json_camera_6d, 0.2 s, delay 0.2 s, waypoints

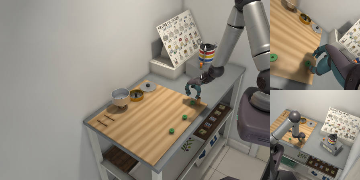R 338 29 1323, 8 80 59, -67 -39 63, 37, tips 15 21 124, 24 73 126, 6 73 125, -10 40 66, -21 39 59. Base. Camera 1769, -8 -81 -59
{"arm": {"position": [0.338, 0.029, 1.323], "rotation": [-0.736, 0.447, -0.508, -0.672, -0.391, 0.629], "gripper": 0.037, "thumb": [0.015, 0.021, 0.124], "index": [0.024, 0.073, 0.126], "middle": [0.006, 0.073, 0.125], "ring": [-0.010, 0.040, 0.066], "little": [-0.021, 0.039, 0.059]}, "base": [0.000, 0.000, 0.000]}

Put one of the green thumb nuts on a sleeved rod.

{"arm": {"position": [0.339, 0.046, 1.332], "rotation": [-0.733, 0.447, -0.512, -0.675, -0.388, 0.627], "gripper": 0.037, "thumb": [0.015, 0.021, 0.124], "index": [0.024, 0.073, 0.126], "middle": [0.006, 0.073, 0.125], "ring": [-0.010, 0.040, 0.066], "little": [-0.021, 0.039, 0.059]}, "base": [0.000, 0.000, 0.000]}
